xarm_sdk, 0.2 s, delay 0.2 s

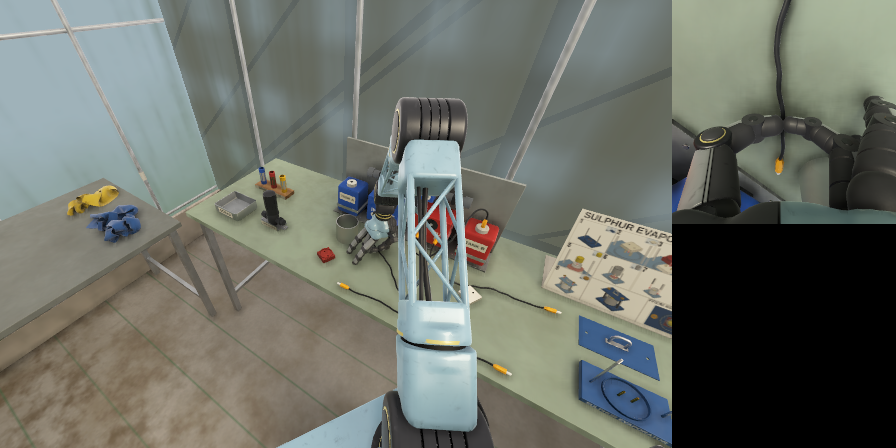R 696 -301 865, 0 2 -100, 6 100 2, 0, tips 0 -12 158, 30 109 169, 0 8 161, -30 109 169. Base. Head -23 41. Camera 18 170 1704, 70 -30 -65, -39 -92 0
arm.set_servo_cartesian([695.9, -300.6, 865.2, 178.6, 0.2, 176.6])
arm.set_gripper_position(0)
arm.move_thumb(0.0, -12.4, 157.9)
arm.move_index(30.3, 108.7, 169.2)
arm.move_middle(0.0, 8.2, 161.0)
arm.move_ring(-30.3, 108.8, 169.1)
base.move(0.0, 0.0, 0.0)
head.move(-23.1, 40.9)

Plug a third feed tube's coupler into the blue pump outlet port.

arm.set_servo_cartesian([634.4, -283.9, 867.2, 178.5, 0.0, 176.6])
arm.move_thumb(0.0, 9.1, 141.8)
arm.move_index(30.3, 99.4, 174.9)
arm.move_middle(0.0, -27.8, 130.1)
arm.move_ring(-30.3, 99.1, 174.9)
